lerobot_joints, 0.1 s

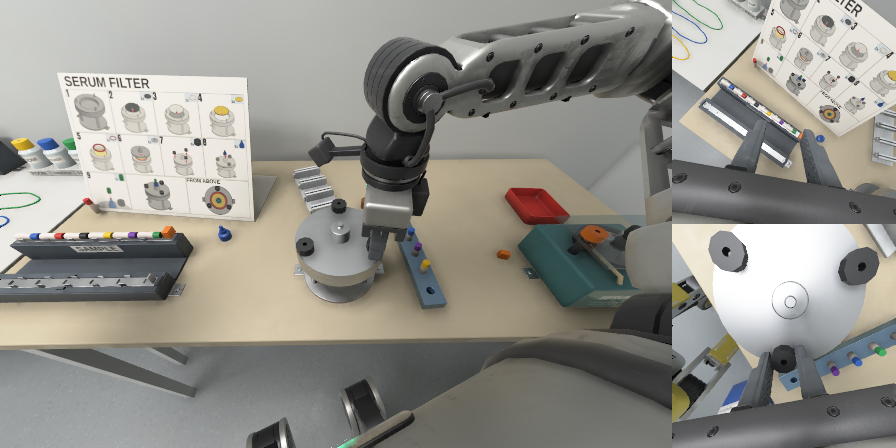R joints 118 52 -103 136 -72 85 23, 292 -167 120, 0 0 -100, 85 -53 0, 26. L joints 116 55 -76 110 -93 99 -123, 460 240 315, 57 2 -82, 5 -100 1, 40. Torso joints 309. Base. Head -22 46. Camera 115 -30 384, 65 -26 -72, -37 -93 0
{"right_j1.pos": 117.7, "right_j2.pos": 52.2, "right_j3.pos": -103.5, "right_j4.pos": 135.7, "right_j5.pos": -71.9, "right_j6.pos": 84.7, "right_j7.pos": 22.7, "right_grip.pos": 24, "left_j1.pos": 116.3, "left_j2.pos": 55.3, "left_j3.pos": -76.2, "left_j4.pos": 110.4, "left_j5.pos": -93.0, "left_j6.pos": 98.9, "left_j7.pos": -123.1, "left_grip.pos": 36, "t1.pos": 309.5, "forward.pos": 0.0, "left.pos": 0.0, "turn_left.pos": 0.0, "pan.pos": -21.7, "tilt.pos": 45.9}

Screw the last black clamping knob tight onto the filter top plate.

{"right_j1.pos": 120.4, "right_j2.pos": 51.7, "right_j3.pos": -106.3, "right_j4.pos": 135.8, "right_j5.pos": -71.5, "right_j6.pos": 82.7, "right_j7.pos": 51.8, "right_grip.pos": 0, "left_j1.pos": 116.4, "left_j2.pos": 55.2, "left_j3.pos": -76.2, "left_j4.pos": 110.2, "left_j5.pos": -93.0, "left_j6.pos": 98.9, "left_j7.pos": -123.2, "left_grip.pos": 36, "t1.pos": 308.9, "forward.pos": -0.1, "left.pos": 0.0, "turn_left.pos": 0.0, "pan.pos": -21.6, "tilt.pos": 45.8}
